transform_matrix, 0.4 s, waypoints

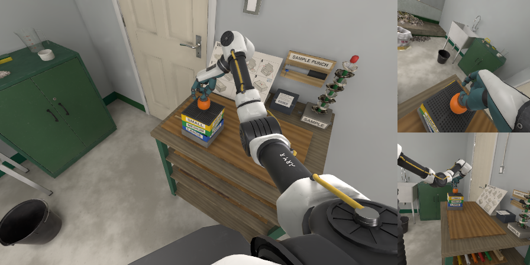R 590 -291 240, -5 13 -99, 51 85 9, 0, tips 16 50 119, 21 83 125, 6 35 74, -11 47 116, -21 39 60. Base. Head -24 49. Camera 65 -36 694, 60 -26 -76, -41 -91 0
matrix: -0.857 0.513 -0.046 0.590 0.504 0.854 0.130 -0.291 0.106 0.089 -0.990 0.240; gripper: 0.000; thumb: 0.016 0.050 0.119; index: 0.021 0.083 0.125; middle: 0.006 0.035 0.074; ring: -0.011 0.047 0.116; little: -0.021 0.039 0.060
base: 0.000 0.000 0.000
head: -0.419 0.854

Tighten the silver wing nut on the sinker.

matrix: -0.748 0.659 -0.070 0.592 0.654 0.751 0.087 -0.288 0.110 0.020 -0.994 0.239; thumb: 0.013 0.044 0.123; index: 0.022 0.083 0.125; ring: -0.011 0.050 0.118; little: -0.022 0.039 0.060
base: 0.000 0.000 0.001
